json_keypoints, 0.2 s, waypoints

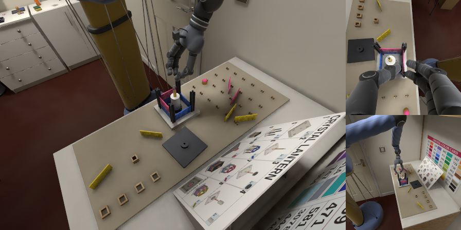R 625 -271 1063, -25 -39 -88, -91 40 8, 12, tips 0 -18 177, 15 16 178, -15 17 178. Base. Camera 952 -676 1472, -41 45 -79, 80 60 -7
{"arm": {"points": [655.5, -224.2, 1169.4, 639.5, -277.8, 1062.1, 610.6, -265.1, 1064.8], "thumb": [0.0, -17.8, 177.0], "index": [15.2, 16.4, 178.0], "middle": [-15.2, 16.6, 178.2]}, "base": [0.0, 0.0, 0.000]}

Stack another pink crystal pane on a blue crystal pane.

{"arm": {"points": [689.5, -219.0, 1165.8, 676.7, -252.4, 1050.1, 646.5, -241.9, 1054.9], "thumb": [0.0, -18.2, 177.0], "index": [15.2, 16.9, 177.9], "middle": [-15.2, 17.3, 178.2]}}
